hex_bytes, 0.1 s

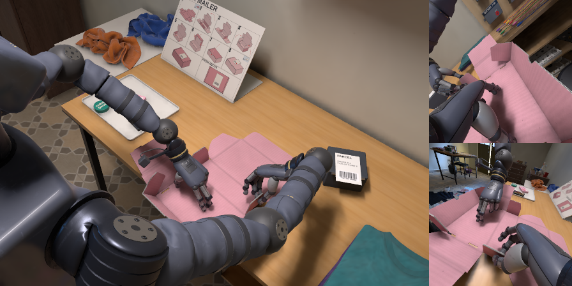R 160 918 648, -27 92 -29, -74 0 68, 19, tips 15 33 124, 21 82 125, 4 51 126, -13 51 121, -28 69 109. L -33 957 676, 4 100 0, -75 3 66, 96, tips 15 12 122, 24 -106 124, 6 -105 125, -10 -40 66, -21 -39 59. Base. Camera 1752, 3 73 68, 100 -4 0

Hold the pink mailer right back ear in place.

800800800800800800DD47F480E8018007EC80080080080080080080080B7EE800800800800800800800000800800800800800800800800800800800800800800800800800800
